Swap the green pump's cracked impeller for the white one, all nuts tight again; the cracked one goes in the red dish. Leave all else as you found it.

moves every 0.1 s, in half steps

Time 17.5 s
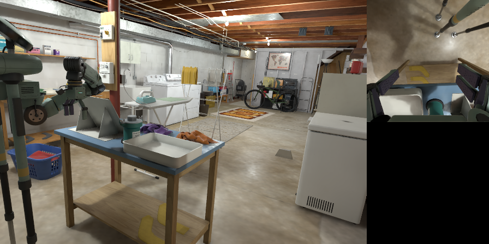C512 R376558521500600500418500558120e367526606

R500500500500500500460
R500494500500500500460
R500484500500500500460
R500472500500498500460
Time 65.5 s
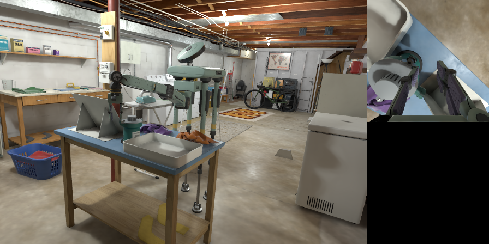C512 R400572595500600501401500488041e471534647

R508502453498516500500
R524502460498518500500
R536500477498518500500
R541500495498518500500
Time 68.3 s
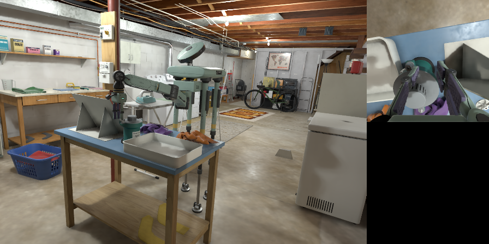C512 R404572602500600500426500567041e479534644

R492502457500516500500
R513500463498516500500
R532500475498518500500
R535500487498514500500
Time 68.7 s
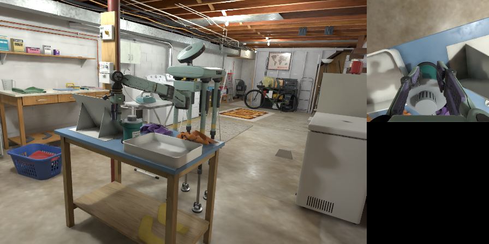C512 R403572595500600500435500576041e475535645

hold
R506500501500502500500
hold
hold
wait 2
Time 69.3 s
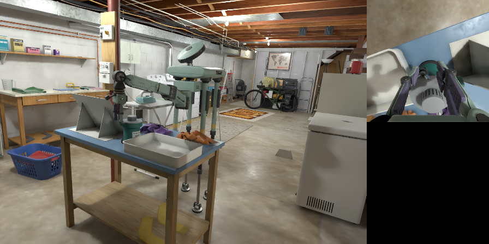C512 R407572593500600500438500579041e478535644

hold
R510500499500548500500
R518502498500596500500
R522502496500618500500
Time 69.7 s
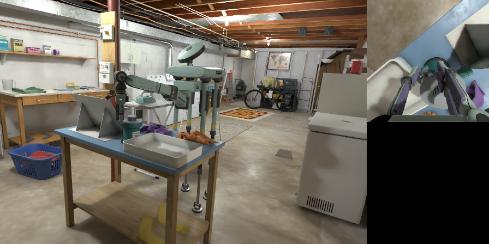C512 R409572593500600500477500597041e480535643

R520502498500620500500
R512502499500604500500
R506500499500584500460
R500500500500548500500
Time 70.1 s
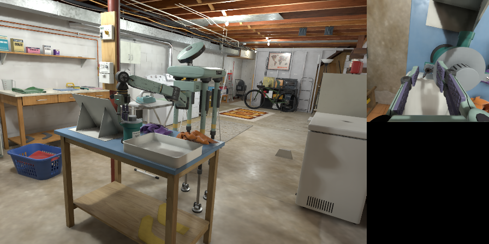C512 R411573593500600500544500590039e483536642

hold
R498500500500502500500
R500500500
hold
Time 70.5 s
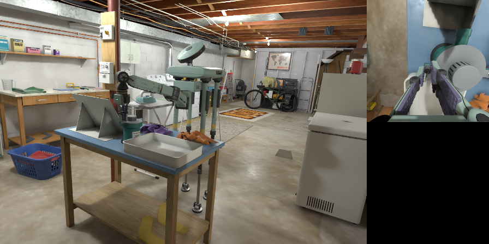C512 R411573593500600500547500588014e483536642

hold
hold
hold
hold
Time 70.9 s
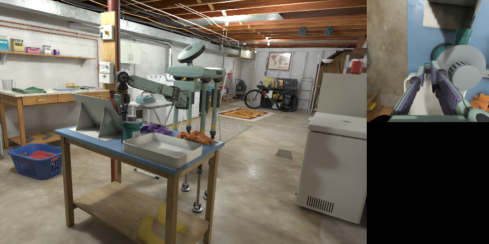C512 R411573593500600500547500588013e483536642

R502500496500492500500
R502500496500452500500
R502500496500410500500
R502500498500386500500
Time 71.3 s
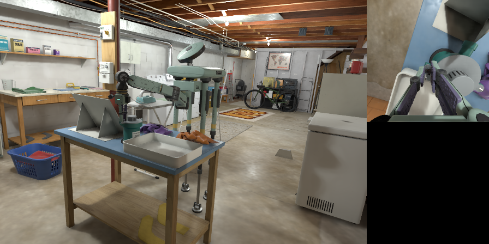C512 R411573593500600500509500600013e483536642

R504500498500380500500
R504500498500378500500
R504500500500380500500
R504500500502380500500
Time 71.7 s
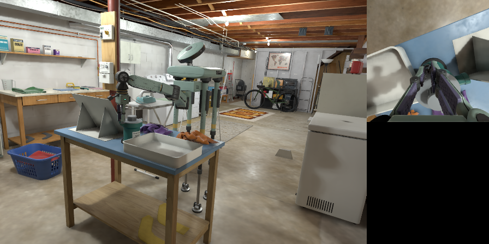C512 R411573593500600499432500573013e483534643

R504500502502378500500e504500498
R504500504502380500500
R504500504502384500500
R502500504502410500500
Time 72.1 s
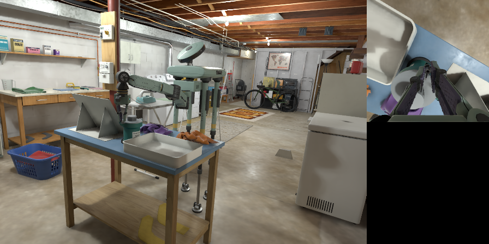C512 R412573593499600499400499500013e484534643

R502500504502436500500
R500496504502466498500
R500494504
hold
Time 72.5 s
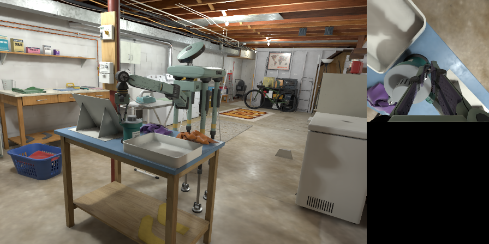C512 R412572593500600500402500479013e484533643

hold
hold
R500484504
R506470505500502500500
R527458508500510500500
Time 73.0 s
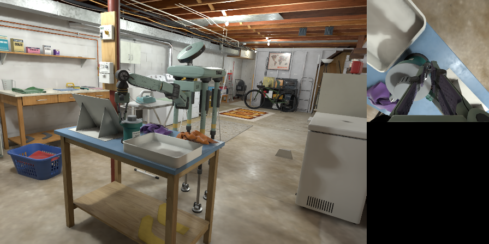C512 R412569593500600500402500480013e483532644

R555462511500518500500
R585480513500522500500
R603500517502522500500
R613514522502522500500
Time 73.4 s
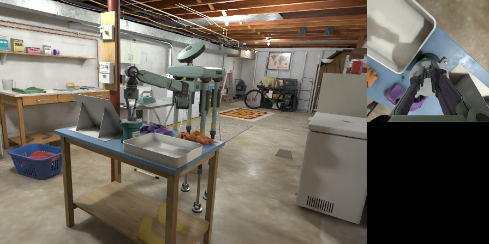C512 R427565596500600499400500494013e501529643

R612520530502522500500
R607522541502522500500
R604522549502522498500
R599522559502522498500e608522527
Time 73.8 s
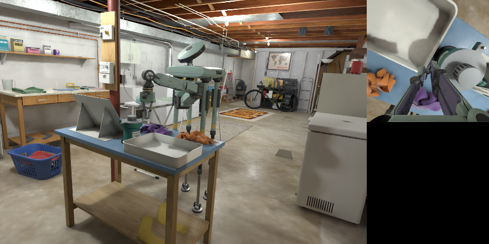C512 R450569604499600499400499510013e527530647

R592524568504522498500
R586534572502524498500
R580550569502526498500
R561572555502526500500e577530539
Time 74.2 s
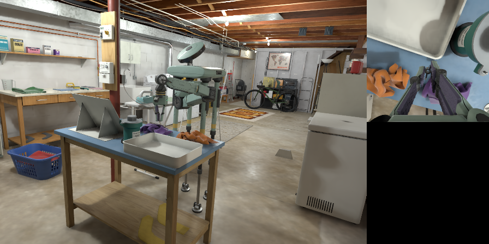C512 R465574617500600498403500525013e548536655

R541592538504524500500e556524531
R522608522502524498500e535534515
R509612509502522500500
R500594500500516500500
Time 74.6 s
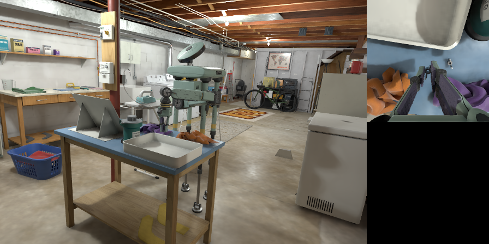C512 R473594624500600500409500541013e556544658

R498574500500510500500
R498548500
R500530500500502502528
R500514500
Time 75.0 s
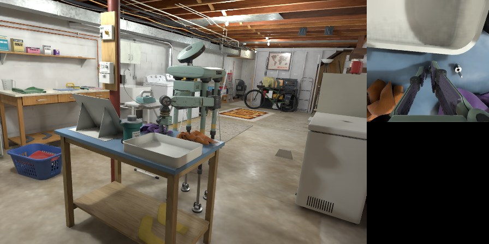C512 R473608623500600500412500547013e557550657

hold
R500502500
hold
hold
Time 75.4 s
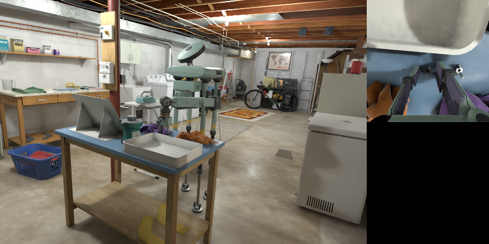C512 R473609624499600500412499547037e557550657

hold
hold
R500484500
R500466500500500500535
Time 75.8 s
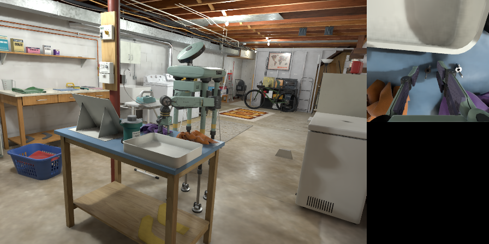C512 R473608624499600500412499547041e557550657

R498446500
R496432500
R488414497
R478400494
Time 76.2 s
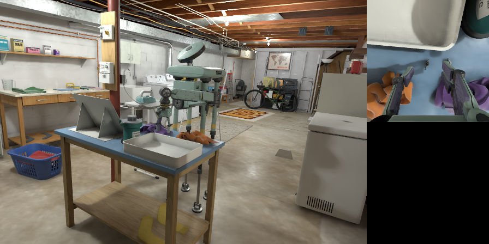C512 R471592623499600500412499547069e555543658

R461398491
R447404487
R433416482500500498500
R422426479
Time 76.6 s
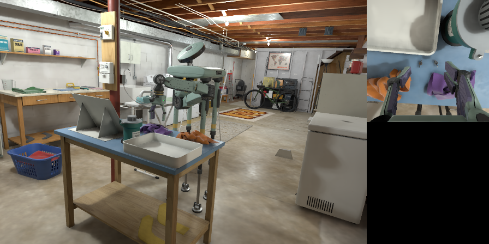C512 R460573620500600500412500547076e544532654

R410440476
R402450473
R398462473
R398468473
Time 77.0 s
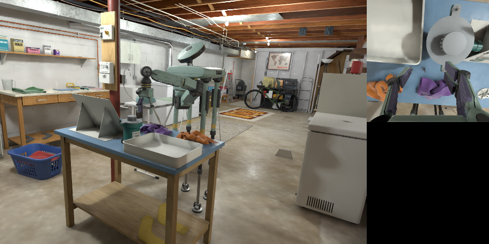C512 R440563615500600501412500547076e523525648

R400476473
R410488474
R435506480
R461518489
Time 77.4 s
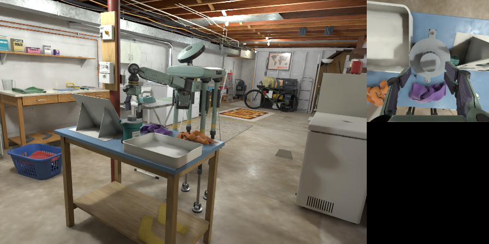C512 R424561610501600501412500547076e504524645

R484516495
R496508498
hold
hold
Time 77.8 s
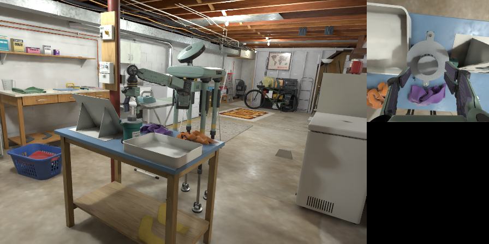C512 R422563610500600500412500547076e502525645

R500500498
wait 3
R500510500
R500520500
R500528500
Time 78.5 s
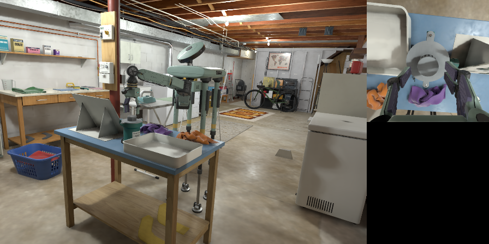C512 R422564610500600500412500547076e503526644

R500530500
R500528500
R500526500
R500522500
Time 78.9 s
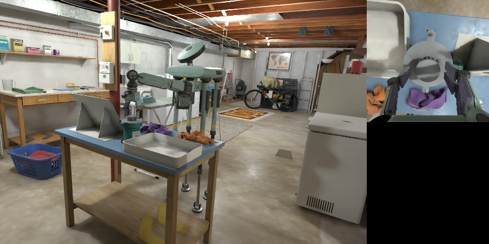C512 R422570610500600500412500547076e504529643

R500518500500500500460
R500512500500500500460
R500506500500500500460
R500502500500500500460
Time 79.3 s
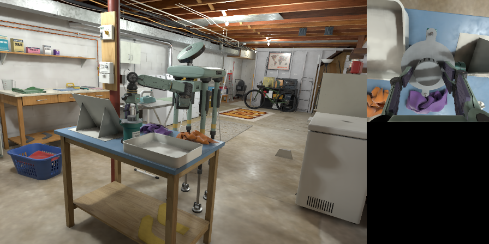C512 R422573610500600500412500547069e505530643

R500500500500500500460
R500500500500500500460
R500500500500500500490
R500500500500500500490
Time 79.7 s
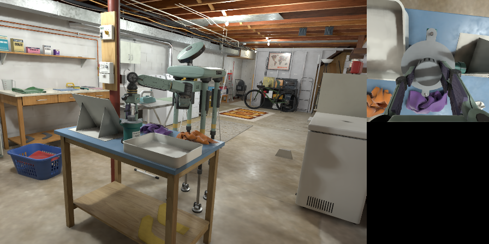C512 R422573610500600500412500547054e505530643

R500500500500500500490
hold
hold
hold
R500488500
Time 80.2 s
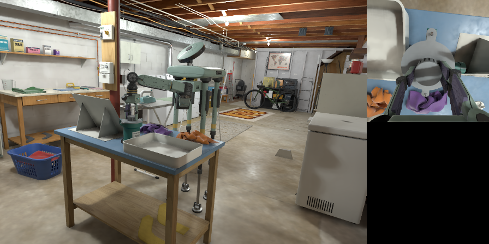C512 R422573610500600500412500547054e505530643

R500476500
R500466500
R500464500500502500500
R500456502500512500500
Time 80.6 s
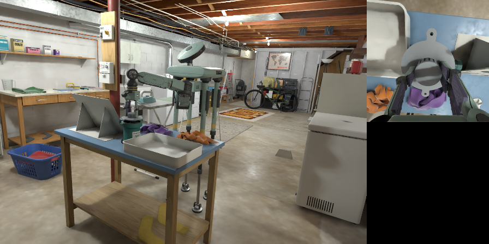C512 R422567610500600500412500547054e503527644

R499446508500526500500
R497436530500554500500
R495440554500576500500
R493470582500584500500e508502499
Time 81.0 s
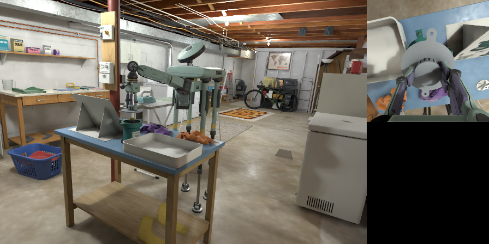C512 R422555615500600500433500575054e502523646

R491512600500580500500e519518492
R489544605500572498500e517530487
R487554603502562498500e507532487
R479558601502560500500
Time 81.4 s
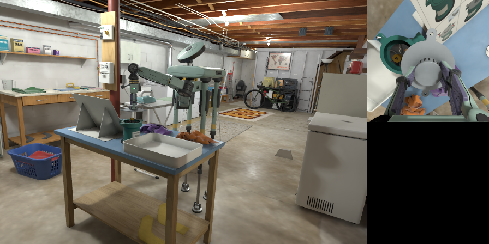C512 R420560633500600499474501597054e505528644

R473560600502560500500
R465562597502560500500
R460562595502560498500
R452560590502560500500
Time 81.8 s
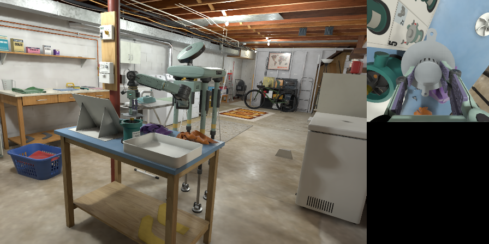C512 R413574656500600499522501598054e499535641

R446560590502560500500
R444562586502560500500
R445566580500560500500
R452576570500562502500
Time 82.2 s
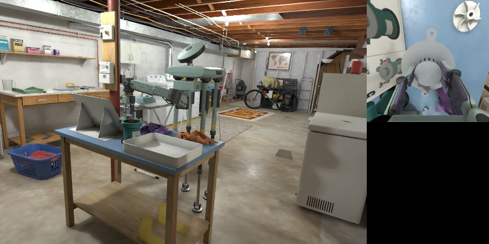C512 R402587673501600500561500579054e484541641

R463584555502560502500
R479580530502546500500
R493570509500528500500
R500548500500514502500
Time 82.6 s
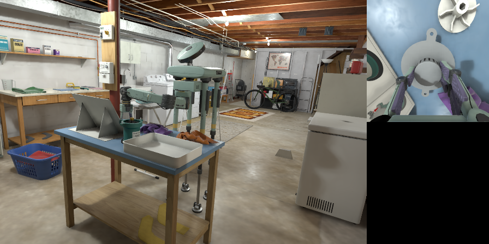C512 R396603681500600500584500555054e477551641

R502528498500504502522
R500514500
R500506500
hold
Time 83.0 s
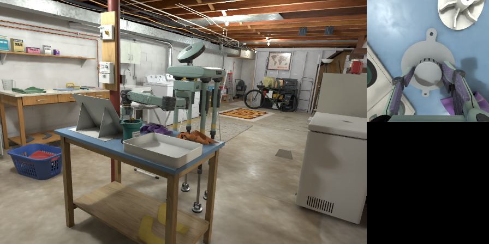C512 R396607681500600500585501553065e477553640

hold
R500500500
hold
R500498500
R500484500
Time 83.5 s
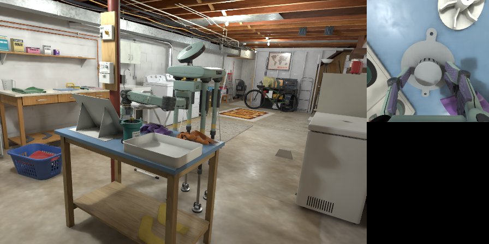C512 R397607680500600500585500553076e477553640

R500468500500502500500
R500452498500508500500
R503442492500516500461
R510430473500534498500
